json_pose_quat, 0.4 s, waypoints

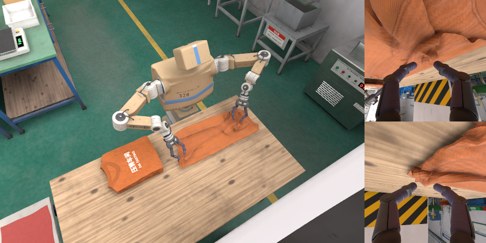R 430 -255 864, 63 24 -74, -36 93 0, 35, tips 0 -26 146, 0 25 146. L 369 242 875, 43 -43 -80, 71 71 0, 36, tips 0 26 146, 0 -26 147. Base. Camera 966 -543 2178, -49 26 -83, 46 89 1
{"right": {"position": [0.430, -0.255, 0.864], "rotation": [0.358, -0.171, 0.916, 0.065], "gripper": 0.035, "thumb": [0.000, -0.026, 0.146], "index": [0.000, 0.025, 0.146]}, "left": {"position": [0.369, 0.242, 0.875], "rotation": [0.295, 0.364, 0.875, -0.120], "gripper": 0.036, "thumb": [0.000, 0.026, 0.146], "index": [0.000, -0.026, 0.147]}, "base": [0.000, 0.000, 0.000]}

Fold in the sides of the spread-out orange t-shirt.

{"right": {"position": [0.395, -0.260, 0.902], "rotation": [0.250, -0.383, 0.884, 0.097], "gripper": 0.036, "thumb": [0.000, -0.027, 0.146]}, "left": {"position": [0.359, 0.259, 0.911], "rotation": [0.224, 0.494, 0.830, -0.129], "gripper": 0.035}}
